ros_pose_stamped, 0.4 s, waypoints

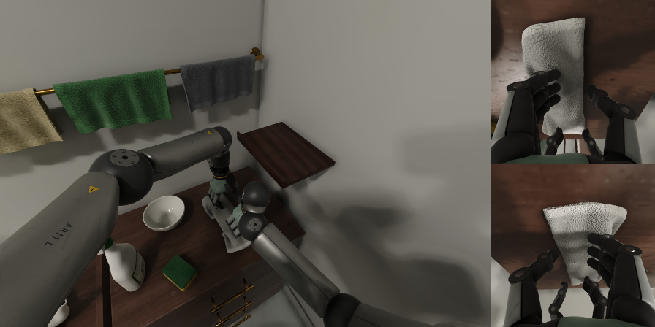R 528 -59 56, 23 13 -96, -44 90 1, 44, tips 0 -31 145, 23 30 146, 0 31 146, -23 30 147. L 647 -3 58, 3 -4 -100, 35 -93 5, 40, tips 0 30 145, 23 -28 147, 0 -28 146, -23 -28 147. Base. Head -8 42. Camera 139 -12 706, 73 -10 -67, -14 -99 0
right_pose: {position: {x: 0.5278, y: -0.0588, z: 0.0558}, orientation: {x: -0.221, y: 0.966, z: 0.036, w: 0.129}}
right_gripper: {position: 0.0443}
right_thumb: {thumb_x: 0.0000, thumb_y: -0.0315, thumb_z: 0.1447}
right_index: {index_x: 0.0230, index_y: 0.0305, index_z: 0.1463}
right_middle: {middle_x: 0.0000, middle_y: 0.0305, middle_z: 0.1464}
right_ring: {ring_x: -0.0230, ring_y: 0.0302, ring_z: 0.1465}
left_pose: {position: {x: 0.6469, y: -0.0031, z: 0.0576}, orientation: {x: 0.983, y: 0.180, z: 0.010, w: 0.022}}
left_gripper: {position: 0.0403}
left_thumb: {thumb_x: 0.0000, thumb_y: 0.0301, thumb_z: 0.1450}
left_index: {index_x: 0.0230, index_y: -0.0279, index_z: 0.1466}
left_middle: {middle_x: 0.0000, middle_y: -0.0279, middle_z: 0.1465}
left_ring: {ring_x: -0.0230, ring_y: -0.0280, ring_z: 0.1465}
base: {forward: 0.0000, left: 0.0000, turn_left: 0.000}
head: {pan: -0.140, tilt: 0.732}

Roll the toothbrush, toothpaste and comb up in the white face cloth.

right_pose: {position: {x: 0.5270, y: -0.0573, z: 0.0543}, orientation: {x: -0.221, y: 0.966, z: 0.035, w: 0.129}}
right_gripper: {position: 0.0528}
right_thumb: {thumb_x: 0.0000, thumb_y: -0.0375, thumb_z: 0.1447}
right_index: {index_x: 0.0230, index_y: 0.0360, index_z: 0.1463}
right_middle: {middle_x: 0.0000, middle_y: 0.0355, middle_z: 0.1463}
right_ring: {ring_x: -0.0230, ring_y: 0.0357, ring_z: 0.1465}
left_pose: {position: {x: 0.6462, y: -0.0013, z: 0.0562}, orientation: {x: 0.983, y: 0.180, z: 0.010, w: 0.022}}
left_gripper: {position: 0.0485}
left_thumb: {thumb_x: 0.0000, thumb_y: 0.0351, thumb_z: 0.1450}
left_index: {index_x: 0.0230, index_y: -0.0334, index_z: 0.1466}
left_middle: {middle_x: 0.0000, middle_y: -0.0334, middle_z: 0.1465}
left_ring: {ring_x: -0.0230, ring_y: -0.0335, ring_z: 0.1465}
